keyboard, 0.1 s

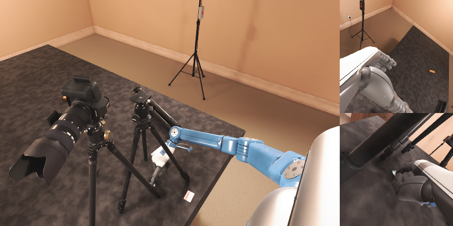R -37 1179 794, -9 99 -11, -72 -14 -68, 0, tips 47 111 134, 41 158 172, 7 57 91, -14 54 84, -31 53 78. L -517 282 325, 19 56 81, 92 -39 5, 136, tips 21 15 175, 30 -148 177, 6 -149 178, -18 -150 173, -40 -147 146. Camera 1980, 1 65 76, 100 -1 0

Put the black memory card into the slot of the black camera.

R> d4 w4
